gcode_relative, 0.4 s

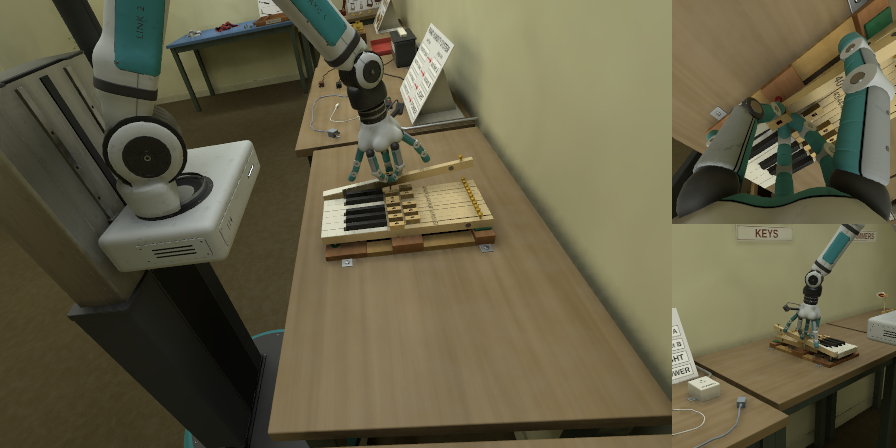R 470 196 92, 15 2 -99, -1 -100 -3, 8, tips 0 -12 146, 89 -29 145, 6 10 145, -7 10 146, -95 -31 143. Base. Camera 426 -535 537, -12 78 -61, 98 1 -17

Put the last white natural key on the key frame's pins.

G91 G1 X0.2 Y0.1 Z-14.8 A0.3 B-0.3 C0.5 S16.6
